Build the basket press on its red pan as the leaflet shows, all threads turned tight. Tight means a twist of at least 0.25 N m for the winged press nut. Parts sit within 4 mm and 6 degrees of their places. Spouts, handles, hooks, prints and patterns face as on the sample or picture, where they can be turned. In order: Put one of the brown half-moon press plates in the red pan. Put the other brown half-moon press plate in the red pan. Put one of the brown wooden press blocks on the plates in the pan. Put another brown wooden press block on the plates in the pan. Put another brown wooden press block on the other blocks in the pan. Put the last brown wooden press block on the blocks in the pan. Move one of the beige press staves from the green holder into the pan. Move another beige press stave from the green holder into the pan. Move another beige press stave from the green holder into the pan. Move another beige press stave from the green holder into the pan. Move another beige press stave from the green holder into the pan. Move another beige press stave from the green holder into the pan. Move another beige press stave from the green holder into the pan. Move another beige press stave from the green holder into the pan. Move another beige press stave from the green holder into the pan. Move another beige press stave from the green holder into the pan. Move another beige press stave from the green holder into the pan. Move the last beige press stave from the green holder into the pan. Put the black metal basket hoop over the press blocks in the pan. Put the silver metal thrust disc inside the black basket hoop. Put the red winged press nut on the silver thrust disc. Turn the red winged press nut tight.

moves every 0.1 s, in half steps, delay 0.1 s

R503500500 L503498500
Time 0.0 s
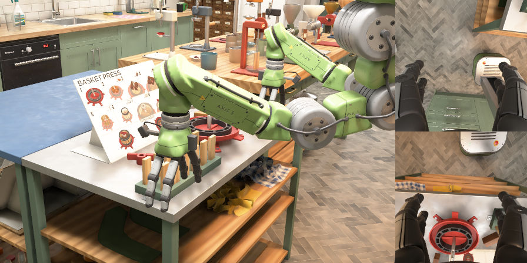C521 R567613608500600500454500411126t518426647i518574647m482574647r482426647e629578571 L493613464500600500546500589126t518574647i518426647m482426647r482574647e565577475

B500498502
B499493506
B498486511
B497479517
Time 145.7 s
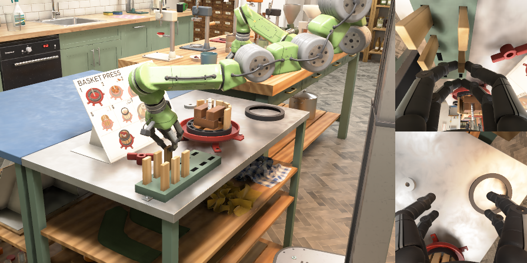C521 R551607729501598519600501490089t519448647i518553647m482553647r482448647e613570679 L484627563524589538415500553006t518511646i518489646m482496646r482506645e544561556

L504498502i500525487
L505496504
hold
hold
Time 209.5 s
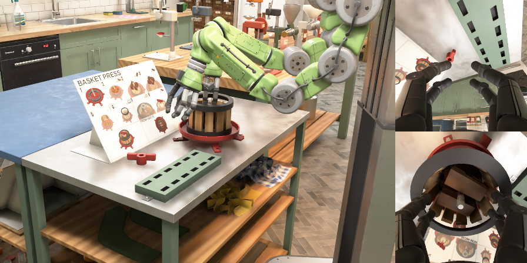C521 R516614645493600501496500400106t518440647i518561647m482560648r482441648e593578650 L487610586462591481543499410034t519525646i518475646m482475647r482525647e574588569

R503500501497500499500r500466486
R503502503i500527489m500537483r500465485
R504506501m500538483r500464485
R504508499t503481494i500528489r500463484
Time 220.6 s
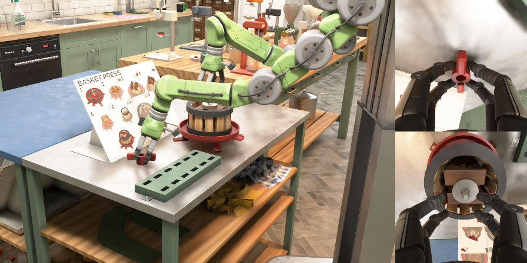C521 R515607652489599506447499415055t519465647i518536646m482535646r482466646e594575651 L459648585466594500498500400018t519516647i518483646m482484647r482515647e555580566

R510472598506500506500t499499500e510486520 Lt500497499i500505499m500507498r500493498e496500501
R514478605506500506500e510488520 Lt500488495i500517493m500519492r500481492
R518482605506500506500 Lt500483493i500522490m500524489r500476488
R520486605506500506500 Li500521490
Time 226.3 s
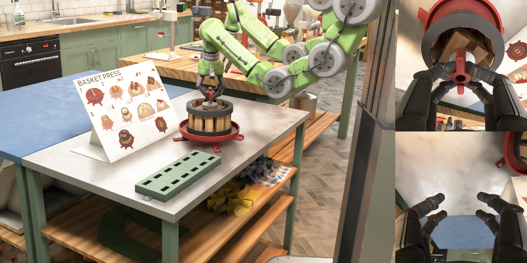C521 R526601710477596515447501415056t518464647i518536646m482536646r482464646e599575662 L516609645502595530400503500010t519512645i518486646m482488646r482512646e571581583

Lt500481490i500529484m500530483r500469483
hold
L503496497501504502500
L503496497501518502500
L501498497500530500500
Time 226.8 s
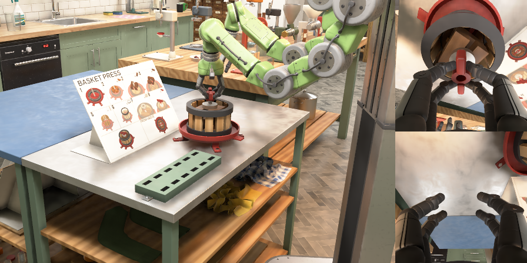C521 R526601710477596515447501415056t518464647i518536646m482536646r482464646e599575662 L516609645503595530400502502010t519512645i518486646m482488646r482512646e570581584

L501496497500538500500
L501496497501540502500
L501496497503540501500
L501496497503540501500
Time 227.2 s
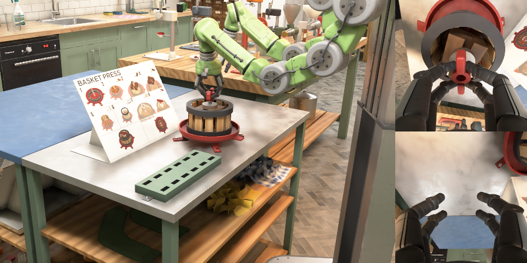C521 R526601710477596515447501415056t518464647i518536646m482536646r482464646e599575662 L516609645511596527405503530010t519512645i518486646m482488646r482512646e567577585

L501496497501538502500
L501496497500538500500
L501496497500538500500
L501498497503536501500t499485494i500523489m500523489r500476488
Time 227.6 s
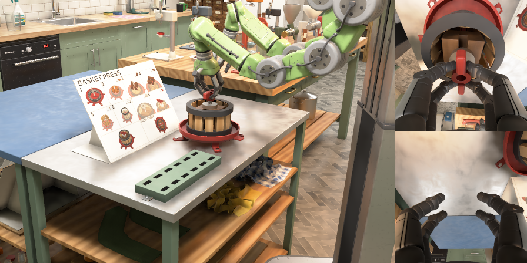C521 R526601710477596515447501415056t518464647i518536646m482536646r482464646e599575662 L516609645518595524415503553010t519512645i518486646m482488646r482512646e564573587

L501498497503524501500t500495498i500508497m500508497r500491497
L501500497t500501500i500499500m500499500r500501500
Lt500501500r500501500
L503498497t500502500i500498500m500499500r500502500
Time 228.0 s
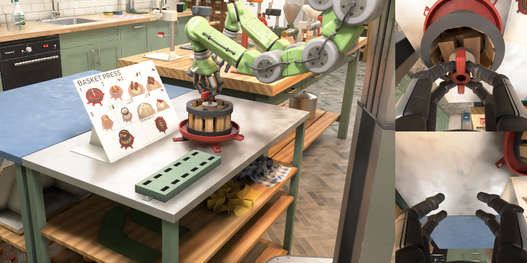C521 R527601710477596515447501415056t518464647i518536646m482536646r482464646e599575662 L516609645522595521426502567012t520513645i518485646m482487646r482514646e563570588

L503488497t500503500i500498500m500498500r500502500
L501476497t499506500i500494500m500493500r500507500
L501468497t499508500i500493500m500491499r500507499
L500468500t499507501m500493500r500506500
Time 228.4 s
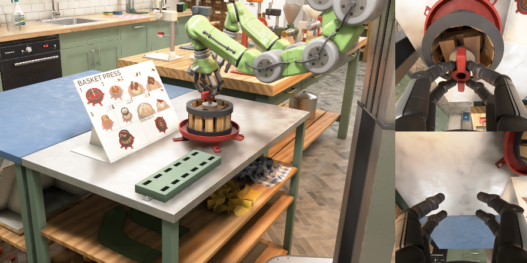C521 R526601710477596515447501415056t518464647i518536646m482536646r482464646e599575662 L516606645521595521426502567021t519518645i518481646m482483646r482518647e562568588

L496474508t500503501i500498500m500497500r500503500
L492480513t500500501m500499501
L492490509
hold
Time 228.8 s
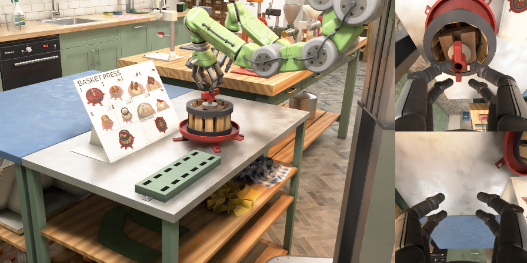C521 R527601710477596515447501415056t518464647i518536646m482536646r482464646e599575662 L515602647522595521426502567029t519523646i518478646m482478646r482522646e561565590

hold
hold
hold
hold
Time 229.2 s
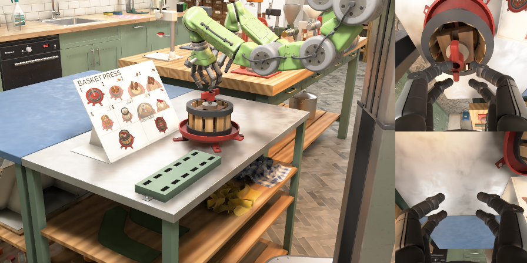C521 R526601710477596515447501415056t518464647i518536646m482536646r482464646e599575662 L514602647522595521426502567029t519522647i518478646m482478647r482522646e560565590

Lt500496501i500501501m500501501r500499501
Lt500484502i500504505m500504504r500495503
Lt500463498i500509508m500509507r500496508
Lt500448487i500511507m500511507r500489508
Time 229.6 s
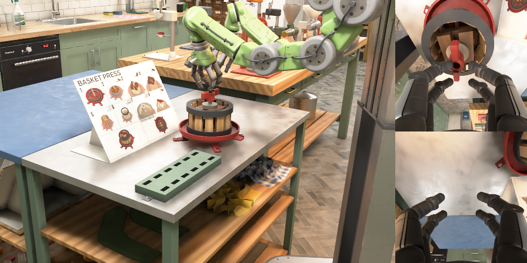C521 R526601710477596515447501415056t518464647i518536646m482536646r482464646e599575662 L514602647522595521426502567023t519517648i518478648m482478648r482522648e560565590

Lt500455483i500510504m500511504r500490505
Lt500472486i500509501m500507501r500491501
L502500499500500500500t500477484i500512500m500505500r500495500
Lt499488491i500508500m500504499r500497499
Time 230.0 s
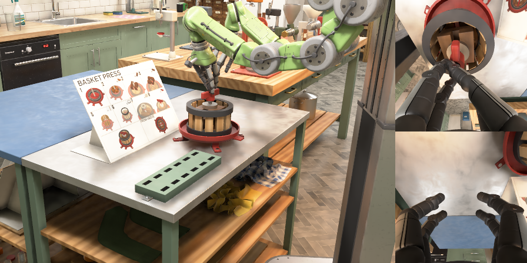C521 R526601710477596515447501415056t518464647i518536646m482536646r482464646e599575662 L514602647522595521426502567000t519478644i518470657m482489655r482512656e560565590

Lt495494494i500523491m500512490r500488491
Lt488509500i500525474m500505475r500494476
Lt486517501i500522458m500500461r500498460
Lt486522503i500516460m500494461r500504460
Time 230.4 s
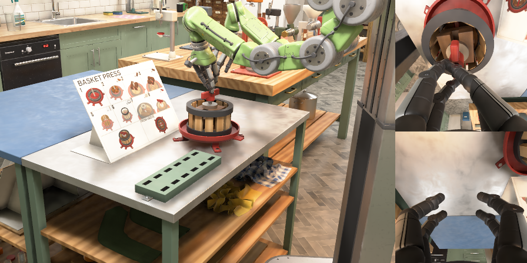C521 R526601710477596515447501415056t518464647i518536646m482536646r482464646e599575662 L514602647522595521426502567000t515480644i518473653m482495648r482506649e560565590

Lt493515501i500506470m500496477r500505474
Lt496508500i500496491m500496492
Lt498503500i500497497m500497496r500503497
Lt499501501i500499496r500501498
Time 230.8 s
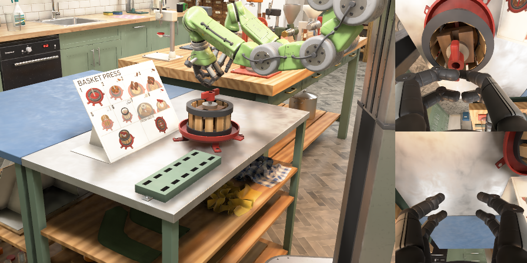C521 R526601710477596515447501415056t518464647i518536646m482536646r482464646e599575662 L514602647522595521426502567000t501500645i518488612m482490612r482510610e560565590

L497502509t500501501m500499497e492490509
L487508531t500501501i500501497e486478521
Re498500501 L490514537t500499500e486486523
L508524525
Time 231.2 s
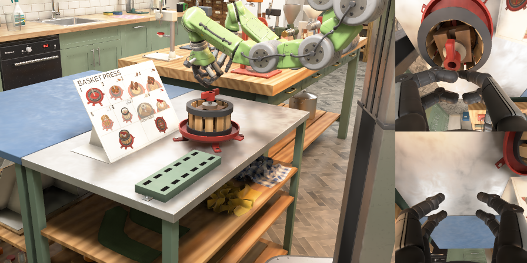C521 R527601710477596515447501415056t518464647i518536646m482536646r482464646e599575662 L512603652522595520426503567000t500502647i518488609m482489608r482511608e558562594

L528524508t500498500
L543516497
L552508484
L555502468500502500500
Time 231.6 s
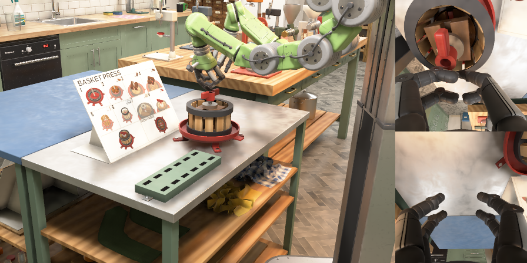C521 R526601710477596515447501415056t518464647i518536646m482536646r482464646e599575662 L518608654521595521426502567000t500500647i518488609m482489608r482511608e564568592

L543500449
L518502431t500498499
Re498502501 L488502428e506492460
Re498504501 L455502437t501496499e483474472
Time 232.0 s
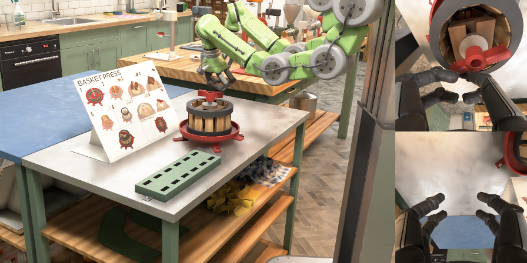C521 R527601710477596515447501415056t518464647i518536646m482536646r482464646e599575662 L525608643521595521426502567000t500503647i518488609m482489608r482511608e569571584

L434504462499502498500t501497499e456470495
L425504496t501499500e444466515
Re498500501 L434500531e446464534
L458498561t500501501
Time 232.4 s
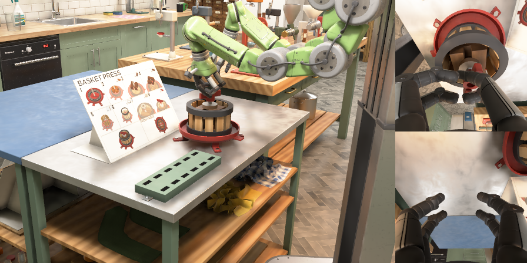C521 R526601710477596515447501415056t518464647i518536646m482536646r482464646e598576662 L513609637523595521427503568000t500498646i518488609m482489608r482511608e562566584

L494498573t500502501
L528496569501502504500
L557496549t499504502
L576498520
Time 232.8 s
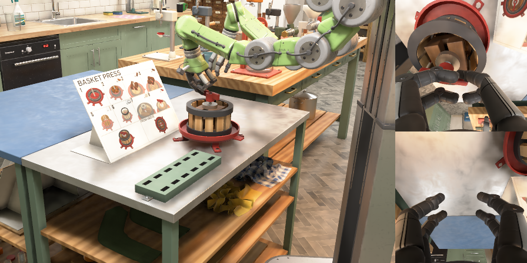C521 R526602710477596515447501415056t518464647i518536646m482536646r482464646e599576662 L511609652522595520428503569000t501499646i518488609m482489608r482511608e559562593

L575500485t499502501
L561500454
L534502435499502498500t499499499
L502502426
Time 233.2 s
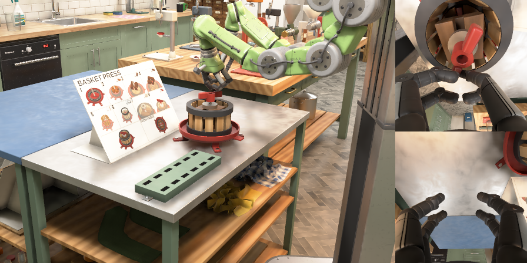C521 R527601710477596515447501415056t518464647i518536646m482536646r482464646e599576662 L523609650521596521427501569000t500503648i518488609m482489608r482511608e568569589

L468502432
L440504450
L427504481t501498499
L428500518500502500500
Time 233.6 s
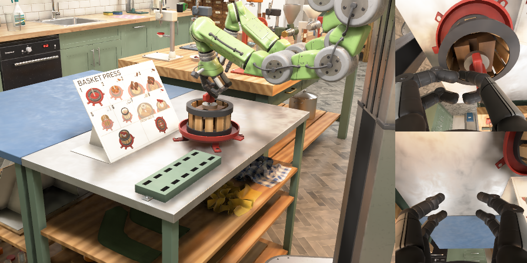C521 R527601710477596515447501415056t518464647i518536646m482536646r482464646e598576662 L517609636522595520428502570000t499500647i518488609m482489608r482511608e563567583

L448498550
L478498570
L514498571
L546498561501500502500t500503501
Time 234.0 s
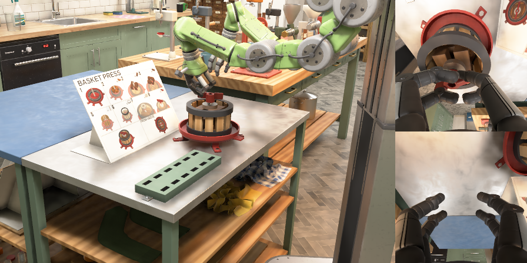C521 R526602710477596515447501415056t518464647i518536646m482536646r482464646e599576662 L507610647523595519429503570000t501497646i518488609m482489608r482511608e556561592

R505496496 L567498534
L577500499501502502500
L569500466t499501500
L548500439
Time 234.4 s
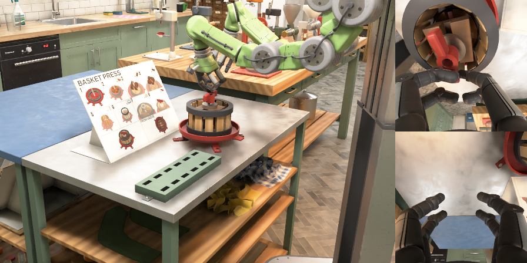C521 R527601710477596515447501415056t518464647i518536646m482536646r482464646e599576662 L519610653522596519429502571000t501501647i518488609m482489608r482511608e563566593

L515500428
L482502428499502498500t500497499
L452504442499502498500t500496499
L430506465t501496499
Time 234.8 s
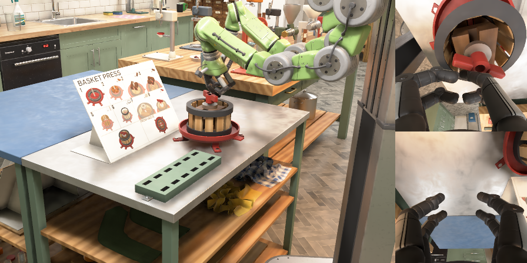C521 R527601710477596515447501415056t518464647i518536646m482536646r482464646e599576662 L523609641522596520430501571000t500503647i518488609m482489608r482511608e569570584

L426504504t501498500
L437500539
L465498561500502500500
L498498574501502502500t500502501
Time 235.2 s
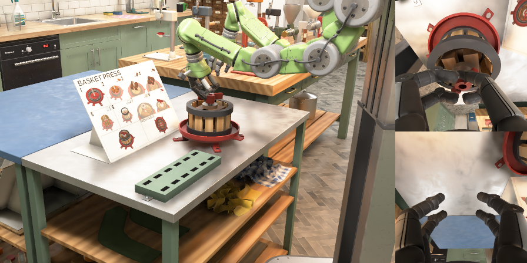C521 R526601710477596515447501415056t518464647i518536646m482536646r482464646e598576662 L509611640524595519430503572000t501497646i518488609m482489608r482511608e558564587

L533498565
L563496547t499504501
L574498515t499503501
L574500481
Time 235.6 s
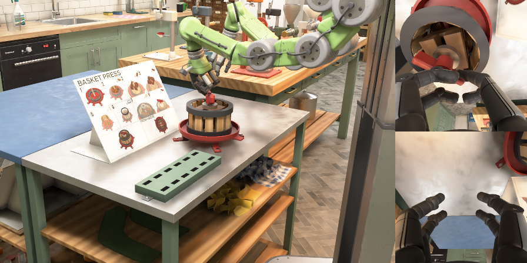C521 R526601710477596515447501415056t518464647i518536646m482536646r482464646e599576662 L513611653523595519431503572000t501499647i518488609m482489608r482511608e559563594

L558502450500502500500
L530502430t499499499
L496500426499502498500
L462502432
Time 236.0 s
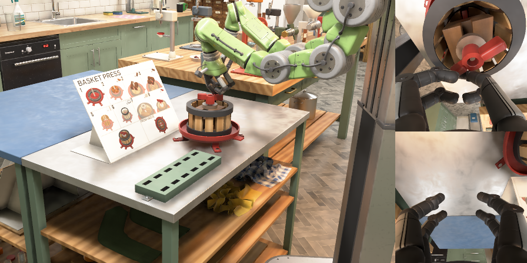C521 R527601710477596515447501415056t518464647i518536646m482536646r482464646e599576662 L525611646522596519432501573000t499504648i518488609m482489608r482511608e569571586

L438504456
L425504488
L432500523500502500500
L452498555t501501500
